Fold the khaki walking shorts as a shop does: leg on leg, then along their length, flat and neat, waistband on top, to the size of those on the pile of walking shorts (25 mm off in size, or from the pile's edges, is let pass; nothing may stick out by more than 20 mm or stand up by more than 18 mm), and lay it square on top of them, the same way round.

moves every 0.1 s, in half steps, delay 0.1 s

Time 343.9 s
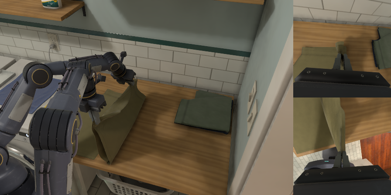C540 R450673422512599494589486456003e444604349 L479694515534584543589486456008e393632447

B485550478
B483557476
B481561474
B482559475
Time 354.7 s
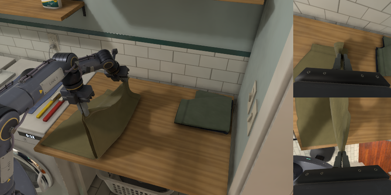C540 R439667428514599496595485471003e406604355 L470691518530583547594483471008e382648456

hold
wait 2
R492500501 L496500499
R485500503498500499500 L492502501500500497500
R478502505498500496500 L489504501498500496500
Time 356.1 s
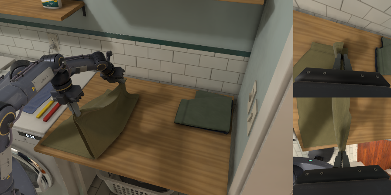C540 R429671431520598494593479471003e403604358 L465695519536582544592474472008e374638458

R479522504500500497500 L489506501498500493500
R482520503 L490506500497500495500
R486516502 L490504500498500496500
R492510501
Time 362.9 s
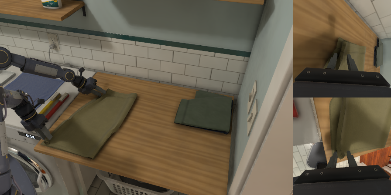C540 R382722445535593489589464473030e377617394 L435722529568570521573436478031e336639487

R483496502504500508500 L483494502
R480498502504500508500 L482496503500502503500
R480498502503500510503 L480496502499502504503
R481498505503500510500 L479496504501502506500
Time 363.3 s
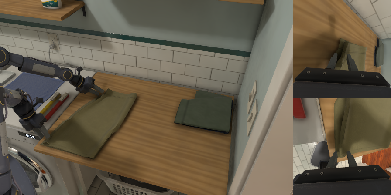C540 R379722446531595491591468472030e378616393 L432722530567571522574437478031e333638487

R481498505503500510504 L479496504501500506500
R482498503503500510500 L479496504501500506500
R483496502504500511500 L481496505501502506500
R489496501504500511500 L482494503499502507500
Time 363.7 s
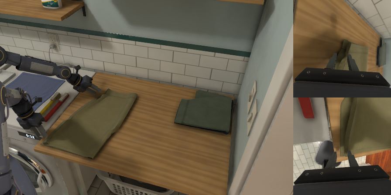C540 R375722448524597492592474472034e380616393 L428721531565573521576439477034e331636487

R493496499504500511500 L486492502499502507500
R497492498504500511500 L487488500501500508500e495494496
R501486496504500511503 L487484500501500508503e498490493
R502478497504500511500 L487476497501502508500
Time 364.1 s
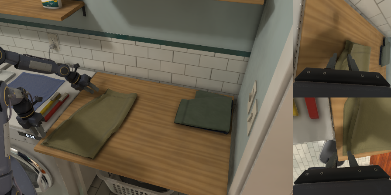C540 R373721448516599495594483471034e383615392 L424720532561577520579444476034e330635486

R505470497504500511504 L489468494501502511505
R508464493503500512500 L489460494503502512500
R511460493503500512500 L491456493503500512500
R512456494504500511500 L489454491502500514500
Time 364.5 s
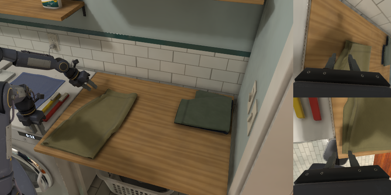C540 R374715448508600498595492471038e389612387 L422714532555581520583450475039e330631483

R512456494504500511500 L490452490502502514500
R508472493 L495468493503502510500
R505488497500500503500 L498486496
hold
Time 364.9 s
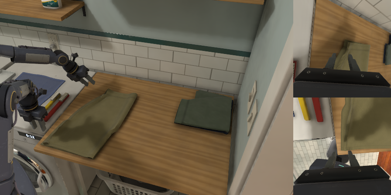C540 R376707447501600500596499471038e394610382 L420706531548585521586457473039e331626478

hold
R507502508500502500500 L506502492501506508500
R515506520502502501503 L510506487502514517503
R522510527502504501500 L515510484504522521500
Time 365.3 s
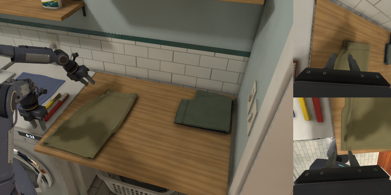C540 R376707448500600500596499470038e394610382 L420706530547586521587460472039e332626478

R525510530500504500500 L515512484503524522500
R524512531500506500500 L518512481503526525500
R525514533 L518512481504526527500
R525514536500506500500 L519514479504526527500
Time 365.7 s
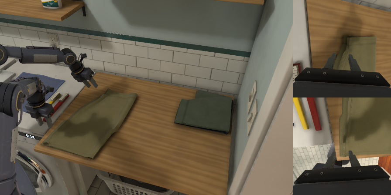C540 R381710454500600500595500467041e395613387 L424709528535592516587474457042e340630479

R525516536 L519518479504526527500
R522518533503504500500 L517520482504524524500
R522518527503504500503 L515520484504522521503
R517518521 L511520486502518517500
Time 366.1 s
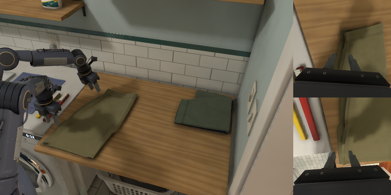C540 R386714462500600500594500465041e397617394 L428713524520597513580491441042e350635478

R512520514500502500500 L510520487502512514500
R507522508 L507520491
R502522501 L507520495
R500520497 L501520498500500500500
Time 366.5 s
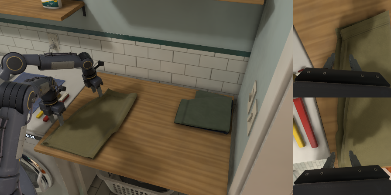C540 R389717466500600500593500463044e398621398 L430717522512598513575499434045e356640478

R498520499 L501520498
R500520497 L502520497
R500518497 L501520496
R500516497 L501516496
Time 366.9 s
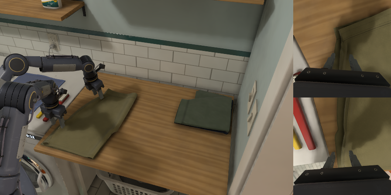C540 R389722466500600500593500463044e397622400 L431722522512599513575500434045e358642478

R500514497 L500514497
R500514497 L500512497
R500512497 L500510497
hold
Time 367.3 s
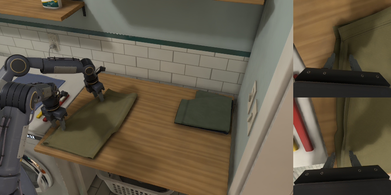C540 R389726466500600500593500463044e398624401 L431725522512599513575500434045e358643479

L500500497
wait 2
R498498499500502500496 L500498497500500500495
hold
R500500497
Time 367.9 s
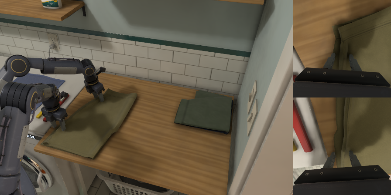C540 R389727466500600500593500462044e397624401 L431726522512599512575500434045e358643479

hold
hold
hold
R498498499500500500495 L498498499500500500495
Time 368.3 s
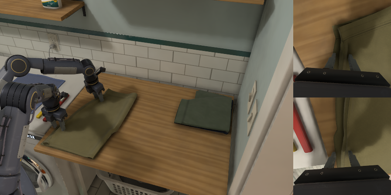C540 R389727466500600500593500462040e397624401 L431726522512599512575500434040e358643479

R497498500 L496498499
R496498499500498500495 L494498501500500500495
R493498499 L494498501
R493498499502500501495 L494498501502500501495
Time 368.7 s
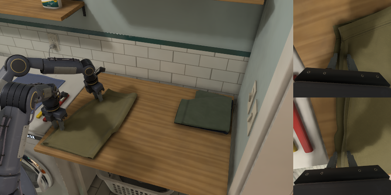C540 R389727466500600500593500462030e397624402 L430726522512599512575499434030e358643479

L493498499
R496498499500500500495 L493498499500500500495
R494498498 L494498501
R493498499501500498495 L494498501501500498495
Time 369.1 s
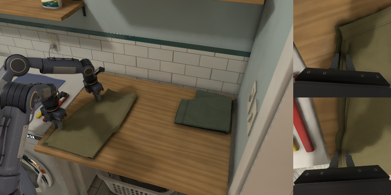C540 R388727466499600500593501463020e397624402 L429726523511599513575500434020e357643479

R494498501 L494498501
R496498499500500500495 L493498499500500500495
R496500499 L493500499
R496500499500500500497 L494500501500500500497
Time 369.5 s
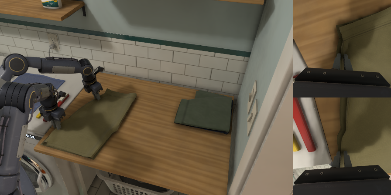C540 R386727467500600500593500463010e396624402 L428726523512598513575500434010e356642480

R493500499 L494498501
R494498498500500500495 L494498501500500500495
R496498499 L493498499
R496500499
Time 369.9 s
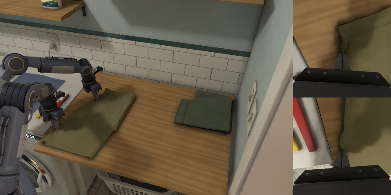C540 R385727467500600500593500463002e395624402 L427726524512599513575500434002e355642480

R494502498 L496498499
hold
R497502498
hold
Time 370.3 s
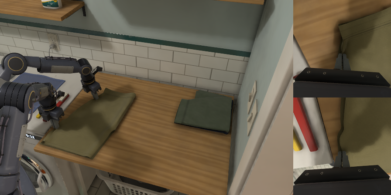C540 R385726467500600500593500463002e395624402 L426727524512599512575499434002e355642480

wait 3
R497500498496500492500 L498496499490500487500
R497498498494500482500 L496496499479498475500
R496498499492500478500 L492496501475496470500
R496498499492500478500 L496496499475496470500
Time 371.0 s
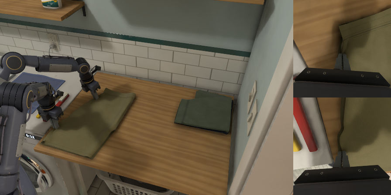C540 R385726467506600498593494463002e392625403 L426726524519598506575489434002e351642483

R498498499492500481500 L497494500478496473500
R500498497494500482500 L496494499480498477500e458524530
R500498497494500485500 L497494498482498481500
R498498496494500488500 L497496498485498483500
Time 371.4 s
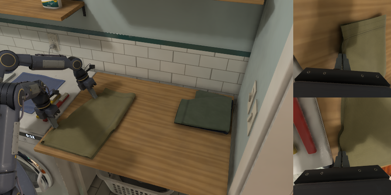C540 R384726467519598492591479463002e384627406 L425726525538592492572465440002e340645489

R498496499496500489500 L498496499488498486500
R500498497496500492500 L497498498492500488500
R500498497 L498498499493500492500
R501498498500500497500 L500498497
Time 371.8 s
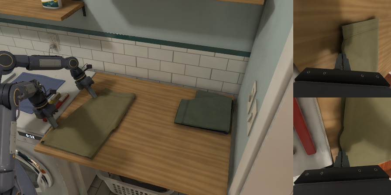C540 R384726467527596489589471464002e379629408 L424725525547587484568453444002e335648493

L500498497498498499500
R500498497500500497510 L500498497500500500510
R498498496500500500506 L500498497500500500506
L500498497
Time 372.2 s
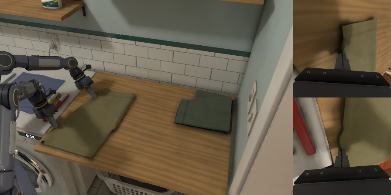C540 R384726467528595489588470464002e379629408 L424725525549586483567450445002e334649493

hold
R498498499
hold
R500498497500500500508 L500496497500500500507
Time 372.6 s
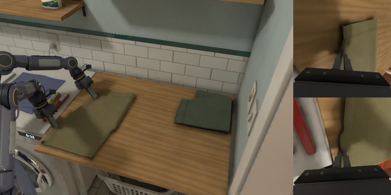C540 R384726467528595489589470465006e379629408 L424725525549586482567450445006e334649493

R500498497
R497496498501500498515 L497494498501500498515
R496494499 L496492499
R496492499500500500505 L493490499500500500505
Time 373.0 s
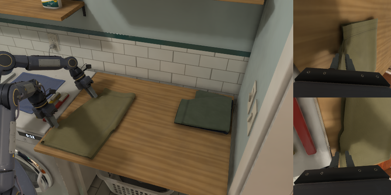C540 R383725468528595489588470464021e379629408 L424725525549585482567450445021e334648493

R498492499 L496490499
R500492497500500500503 L496488499
R499488494502500501500 L496486499502498501500
R501484493502500504500 L494482498503498502504
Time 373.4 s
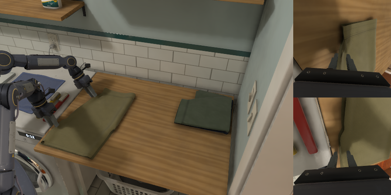C540 R383724468528595489588470464029e378629407 L423723525549585482567450445026e333648493

R502480491502500507500 L494480498503498502500
R504478488504500508504 L493478499503496502503
R504474485504500511500 L492474501505494504500
R505472484506500512500 L491470498506494505500
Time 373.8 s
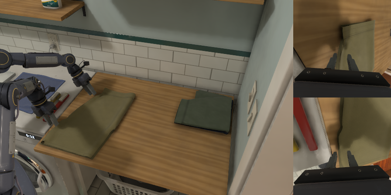C540 R383721467524597490590474464033e381625404 L422720526548586485569452446033e332644491

R507468482506502515500 L492466501508494506500
R508466481506500515505 L492464501507494508505
R509464479508500516500 L490462500507492508500
R510462477508500519500 L490458500508492506500
